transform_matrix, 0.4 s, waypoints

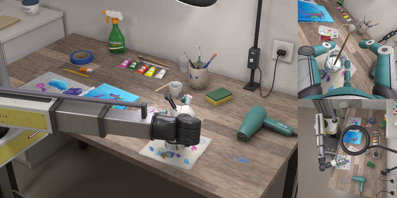R 552 420 152, -60 72 -34, 77 63 -3, 66, tips 0 -41 143, 36 20 143, -36 20 143. Camera 1218 -640 982, -51 68 -53, 81 58 -3
matrix: -0.196 0.772 -0.604 0.552 0.282 0.635 0.719 0.420 0.939 -0.029 -0.342 0.152; gripper: 0.066; thumb: 0.000 -0.041 0.143; index: 0.036 0.020 0.143; middle: -0.036 0.020 0.143

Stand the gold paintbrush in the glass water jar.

matrix: -0.196 0.772 -0.605 0.590 0.281 0.635 0.719 0.375 0.939 -0.029 -0.342 0.152; thumb: 0.000 -0.042 0.143; middle: -0.035 0.021 0.143
